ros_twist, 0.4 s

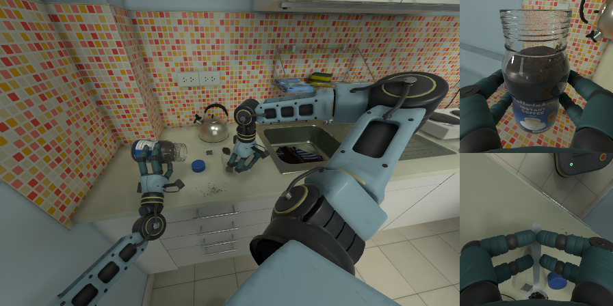R 309 -443 108, -1 0 -100, 18 98 0, 0, tips 19 -8 108, 19 8 107, -19 11 109, -19 -11 108. L 532 -255 192, 62 -67 41, 17 -39 -90, 71, tips 19 43 131, 19 -44 131, -19 -40 131, -19 39 131. Camera 104 -73 511, 46 -64 -62, -81 -59 0

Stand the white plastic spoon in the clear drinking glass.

right_twist: {linear: {x: 0.008, y: 0.018, z: 0.001}, angular: {x: 0.44, y: 0.05, z: -0.24}}
right_gripper: {position: 0.000}
right_thumb: {thumb_x: 0.000, thumb_y: 0.000, thumb_z: 0.000}
right_index: {index_x: 0.000, index_y: 0.000, index_z: 0.000}
right_middle: {middle_x: 0.000, middle_y: 0.000, middle_z: 0.000}
right_ring: {ring_x: 0.000, ring_y: 0.000, ring_z: 0.000}
left_twist: {linear: {x: 0.000, y: 0.000, z: 0.000}, angular: {x: 0.00, y: 0.00, z: 0.00}}
left_gripper: {position: 0.056}
left_thumb: {thumb_x: 0.000, thumb_y: 0.000, thumb_z: 0.000}
left_index: {index_x: 0.000, index_y: 0.000, index_z: 0.000}
left_middle: {middle_x: 0.000, middle_y: 0.000, middle_z: 0.000}
left_ring: {ring_x: 0.000, ring_y: 0.000, ring_z: 0.000}
